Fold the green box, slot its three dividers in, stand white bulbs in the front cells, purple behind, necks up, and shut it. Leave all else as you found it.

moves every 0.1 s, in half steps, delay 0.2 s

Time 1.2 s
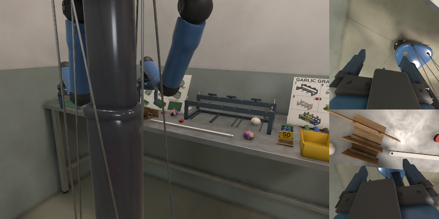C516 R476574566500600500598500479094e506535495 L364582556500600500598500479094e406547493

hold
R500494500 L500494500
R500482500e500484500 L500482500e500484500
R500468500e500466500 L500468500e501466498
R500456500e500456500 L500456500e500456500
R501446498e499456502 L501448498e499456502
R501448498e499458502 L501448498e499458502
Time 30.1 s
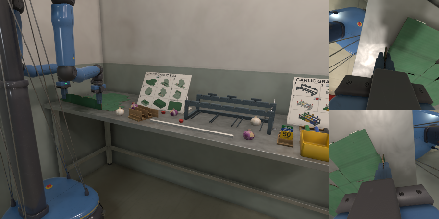C516 R388590620500600501440501420002e372526542 L311590659500600500529500596006e272526589

R509502513497468499500 L507500517498532501500
R513502525499450498500 L515500528498552501500
R515504537500432500500 L520500534500566500500
R514506547500418500500 L531500538500580500500
R508508550500408500500 L538500538502588499500
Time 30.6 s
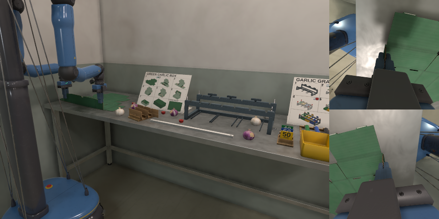C516 R390589624501600500465500406002e373527548 L312590663500600499556501583006e275527595

R497506547498404501500 L544498531502592499500
R489508547498400501500 L545498521502594499500
R479506543496400502500 L546498510501596497500
R472506533496400502500 L548498502501596497500
R467506527496402500500 L546498494504596498500
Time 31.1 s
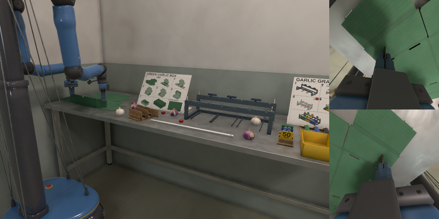C516 R390589638501600502549501413002e375526559 L323590671499600499599501512006e281527605

R460506519495404498500 L543498487503594496500
R458506511495406498500 L537496480502590495500
R459508504495410498500 L532496474502588495500
R461508496494416497500 L525496471502584495500
R463510490494420497500 L521494471501578493500
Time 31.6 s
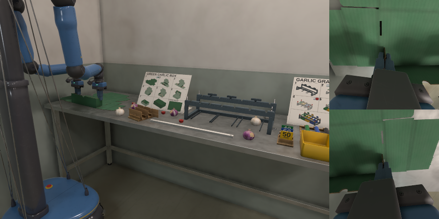C516 R380589645499600503599501484002e374526564 L334591667498600499571501430007e284526607

R467510486494426497500 L515494472499572494500
R473512483494434494500 L510492472500566496500
R479512482496444493500 L506492477500556496500
R486514482497456495500 L503492480498544496500
R493514486495470496500 L502492487498530496500
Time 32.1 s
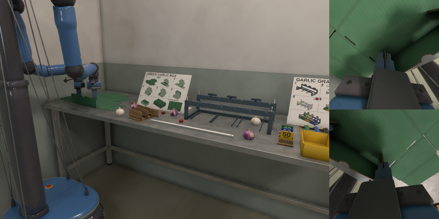C516 R371588643499600502586500551002e373526562 L338591659498600500510500401006e281527603

R497514490495484496500 L501494493498516496500
R505514497495506496500 L500494500496496497500
R516514505495532496500 L499494512496474497500
R527514508497556495500 L497494524499446498500
R537514510497574495500 L493494533499426498500
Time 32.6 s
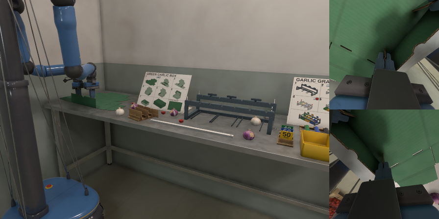C516 R370588642498600501580501560002e373526562 L338591658499600500500500400006e281527603

R541514505498586496500 L486494537499414498500
R546512501500590496500 L478496536499410498500
R542512494501582493500 L475498529497418499500
R537510492502570495500 L475498520496430502500
R527510490503550494500 L481498510495450503500
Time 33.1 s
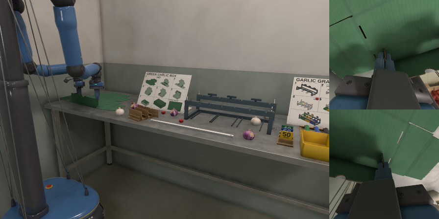C516 R380589644498600498599502484002e375525566 L334590668501600502572500431006e282526605

R519508492503532492523 L488498504494470501518
R511508494503516492500 L495498503
L500498500496496500500
hold
L500500500
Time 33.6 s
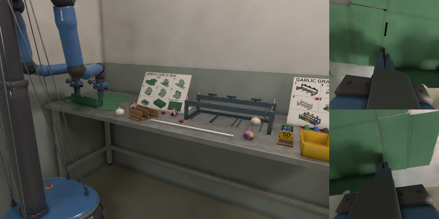C516 R384589643498600499591501458002e375525565 L331590670501600501588500452025e282526606

hold
hold
hold
hold
hold
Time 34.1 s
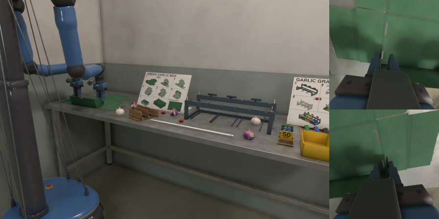C516 R384590643500600500591500458025e375526564 L331590670500600500588500452025e283526606

hold
R500476500500500500506 L500476500500500500507
R503454501501500502513 L499454503500500500513
R514452509 L497454515499500498500
R529464516502502504520 L494464532498498496518
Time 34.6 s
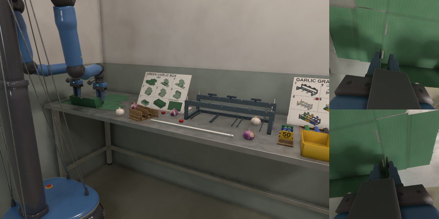C516 R384587643500600500591500458025e375526563 L331587670500600500588500452024e283526606

R551480527504504507500 L491480557495498496500
R570498538502504508511 L489498578494498494507
R574516549502500508500 L497518588496500493500
R570534556503496505504 L504536588498502492504
R558552558504494503500 L513552579500506496500
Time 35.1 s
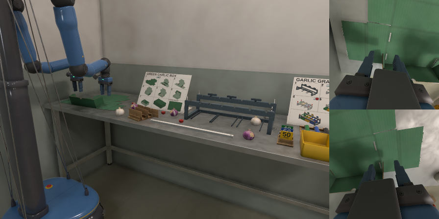C516 R397581650495600502590506457052e380523573 L329581684505600497588494454052e288524618

R543562556503490501500 L518562568502510499500
R531560547502490499500 L517560554502510499500
R524550537502492499500 L515550542502508499500
R514528522 L509528522
R504508507502498499503 L503508505502502499503
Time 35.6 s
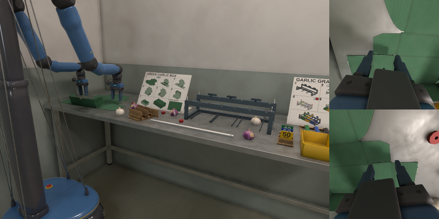C516 R410596664492600503593509463056e389515591 L333596703508600495585491448056e295517637

hold
R498498496
hold
hold
L501500502
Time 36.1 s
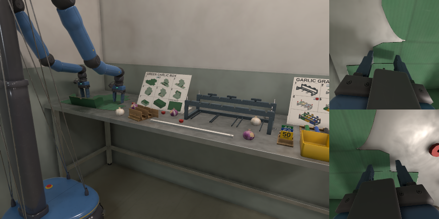C516 R411598666492600504593509465059e389514593 L333598705508600496584491446059e296516638

hold
hold
hold
hold
hold
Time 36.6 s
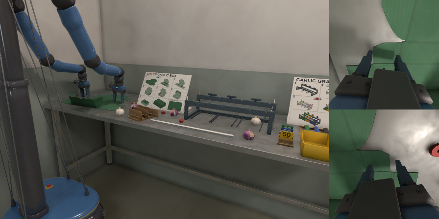C516 R411598666492600504593509465059e389514593 L334598705508600496584491446059e296516638

hold
R499498498
hold
hold
hold
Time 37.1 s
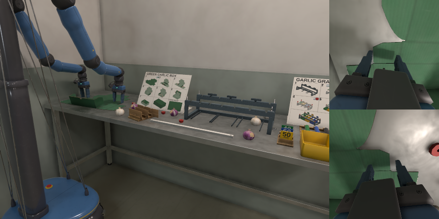C516 R411598666492600504593509465059e389514592 L334598705508600496584491446059e296516638

R496510505500498500500 L494510497501498502500
R489520510500496500500 L487520493501496502500
R490520507500496500500 L490520494
R495514503 L497512499
R493506504 L505508497
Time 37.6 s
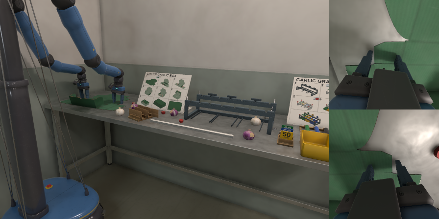C516 R409601667492600504594509467059e389513595 L332601704508600496585492448059e295517637

R488506507 L513508495
R486506507 L515506494497500499500
R488506507 L515506494498500496497
R489502506508500503500 L511504494503500492500
R491500505516500501500 L511500494507502487500
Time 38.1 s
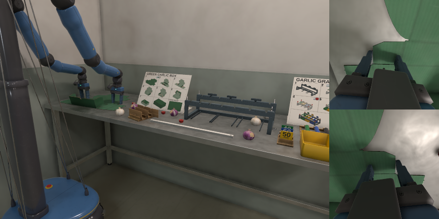C516 R408601668494600503594507467060e389512596 L333601703506600497585494448060e296516637

R491498505523500501500 L512498493513500482500
R491496505528502501500 L513496495517498477500
R489494506529508503500 L513494495515492476500
R490494507525516505500 L514494497510484477500
R492494511515522508500 L513494502503478480500
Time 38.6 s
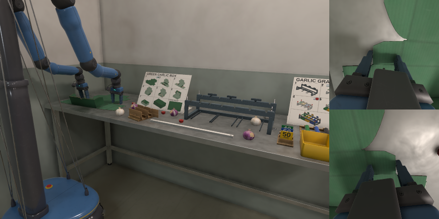C516 R408600668497598522593511464060e385520583 L333600703518598511586490451059e290522627

R494494510507524512500 L511494503495476487500
R494488510503518514500 L510490502493482490500
R491482509504508512500 L512484498493492490500
R486476507505502509500 L515476494495498491500
R483474507505498509500 L519472492495502491500
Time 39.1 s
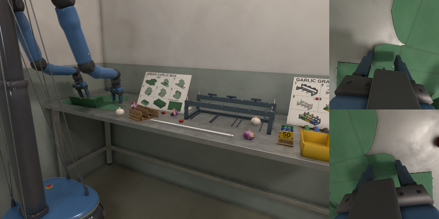C516 R408597670495596529584519450060e384521580 L334597704525596514592481466058e289523625

R479474507505496509500 L521472489495504491500
R477476508503494510489 L523474488495506491491
R475478509498492510500 L525480487492508493500
R476478510494488510482 L525480487489512497484
R474484511489486513500 L527482486484514499500
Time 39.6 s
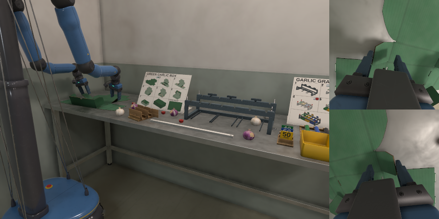C516 R404590671489595529585524454055e384521580 L338590702530595509590476463049e289523624

R473488510484488513491 L527488486479514502491
R473492510482490514500 L523492488476510506500
R476496510482494514500 L523494488479506507500
R473492514 L527492488
R469490514496498502500 L533490485
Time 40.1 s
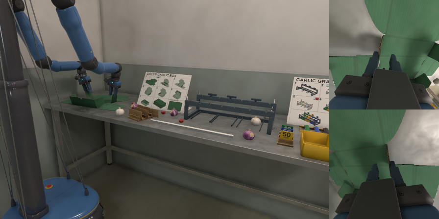C516 R396587674474596513586529459032e387515591 L345587698526596488587471459032e295518634

R465496514 L534498482
R463506515 L534508480
R464518517 L535518481
R464528517 L536528483
R467536515 L533538485
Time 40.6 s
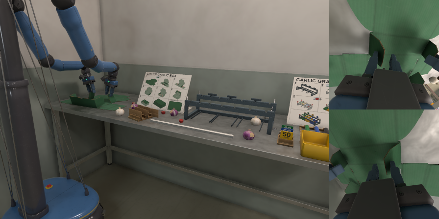C516 R388588678474596512587529459032e385513596 L354588694526596488587472459032e298517634

R475538513 L526538489
R488524507 L514524493
R498504501 L502504499500500500500
R511484492497502495500 L487484505500500504500
R527470486496502488506 L473468512506500511506
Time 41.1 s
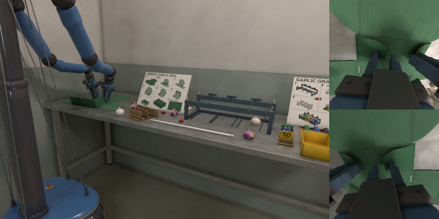C516 R383595681474596512587528459032e383511600 L359595692525596488587472459032e302516635

R543466479493500483500 L457466521509500518500
R556470473489500479513 L443470525509500522513
R556480473488500477500 L444480527510500524500
R548490479490500481500 L453490523509500520500
R529496487493500488500 L473496512507500512500
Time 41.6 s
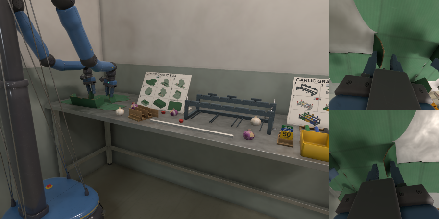C516 R394588675490599505590511457045e383513596 L348588697510599495590489457045e299517633

L489498506
L498500501
hold
hold
hold
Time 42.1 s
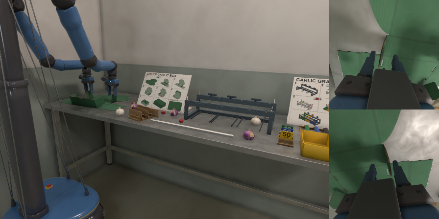C516 R398587673495600502590505457045e383514596 L344587699504600498590495457045e299518633

hold
R502514499489500501500 L502508499497500504500
R504526498481498503500 L504516498496500509500
R504526503480498504500 L504520500494500510500
R505524502480500504500 L503518501495500507500
R504516500485500501500 L503512501497500506500
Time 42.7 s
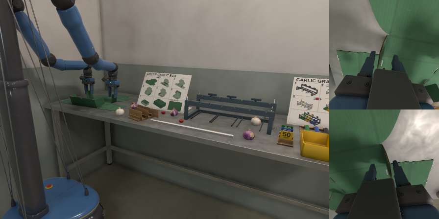C516 R399592674493599489590502457045e386507605 L345591699499600495590499457045e302515636

hold
L499498498
hold
R498498496500500500460
R499500498500500500460
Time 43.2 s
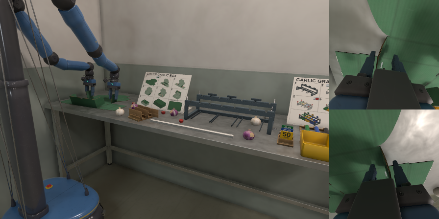C516 R399594673493599484590500457045e388499613 L345592699496600494590500457045e304514638

R499502503500500500460
hold
R500498500500500500469
hold
hold
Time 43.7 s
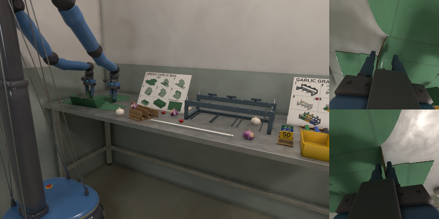C516 R399594674493599484591500457007e387499613 L345592699497600494590500457045e304514638

hold
R500500500504500498500
R499498498507500496500 L499498498
R497498495515500494500 L497496495
R496494493524500490500 L495496491
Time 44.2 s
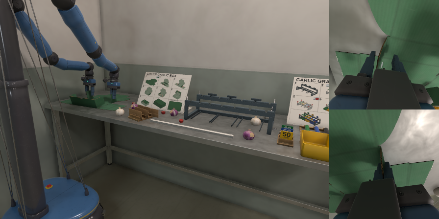C516 R399594673494599487590500457006e386503610 L345592699497600494590500457045e303514638

R494494489529500487500 L496494488
R493494488533500485500 L495494487
R494494489535500484500 L493496488
R496496488535500481500 L494498489
R494498489535500481500 L494500489
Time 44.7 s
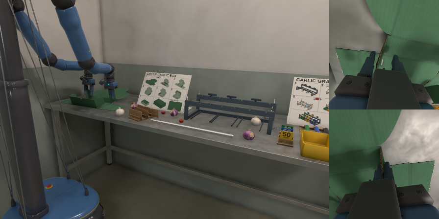C516 R398592671506599513590500457006e380519586 L343591696497600494590500457045e302516635

R494498489535498484500 L494500489
R496498488535498484500 L496500488
R496500488536500483500 L495500487
R494502489535500484500 L493502488
R494502489532500483500 L494502489
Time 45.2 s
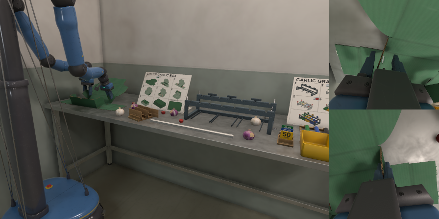C516 R396591667520588543590500457006e375525564 L342591693497600494590500457045e300518632

R495502491528498485500 L495502491
R496502493523498488500 L495502491
R495502496514498493500
R496502497507500496500
L500500500
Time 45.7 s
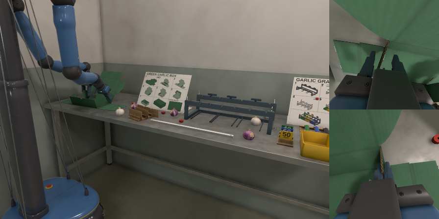C516 R395591665529574561590500457006e373527553 L341591691497600494590500457045e298519629

hold
L500500500500500500460
L500500500500500500460
L500500500500500500460
hold
L500500500500500500463
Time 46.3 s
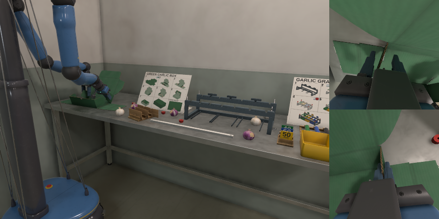C516 R395591665530573561590500457006e373527552 L341591691497600494590500457037e298519629

hold
hold
hold
R502502499500498500534
hold
R500502500500500500500
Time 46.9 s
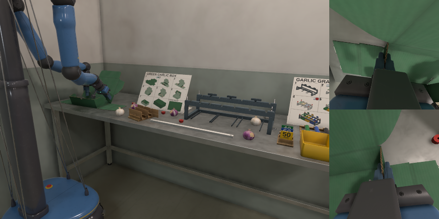C516 R395591665529573562590500457006e373527552 L341592691497600494591500457006e298519629

hold
hold
hold
hold
hold
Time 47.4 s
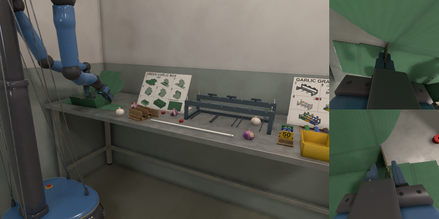C516 R395591665529573562590500457040e373527552 L341592691496600493591500457006e298519630

hold
hold
R493476483498500501505
R486454465495500503512
R488446452486500507500 L499500498507500496500
R498448449477500512518 L498500496515500494500
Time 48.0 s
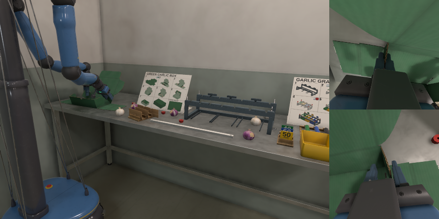C516 R394588663529574561590500457040e373527548 L341592691496600493590500457006e298519630

R520458449462500522500 L498502492522500491500
R540470447449498532508 L497504490527502488500
R550478449443496537500 L495506491531500486500
R556488452444494534504 L494508492533500485500
R556510466455494526500 L495508491533500485500
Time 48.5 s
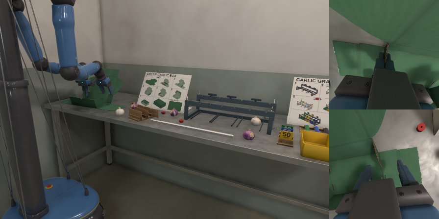C516 R400576647508596528591505458067e374527554 L340592689506599513591500458006e290524617

R555536480468494517500 L495506491531500486500
R554564496483492507500 L495506491526500489500
R554580508494490501504 L496506493520502491500
R549578511499490498500 L497504495516502492500
R540564511501492497500 L498504496512500493500
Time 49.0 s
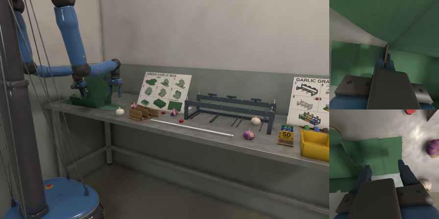C516 R413586643493600503592508463075e383524570 L339593687516592536591500458006e280527603

R523538506 L500506500
L500508500
L500512500
L500516500
hold
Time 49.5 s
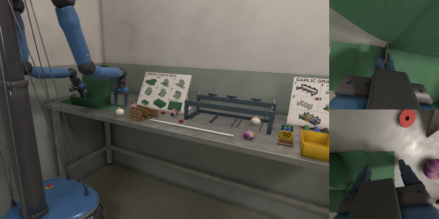C516 R420597644494600503594507467075e386522574 L339594686520588543590500457006e278527600

hold
hold
hold
hold
R503502505
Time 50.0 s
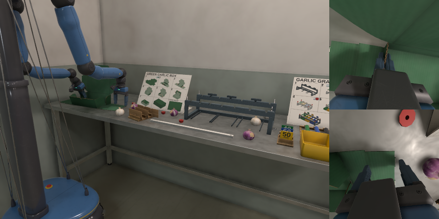C516 R420597644494600503594507467075e386522574 L339594686520588543591500457006e278527600

hold
R503502505
hold
hold
R500514500
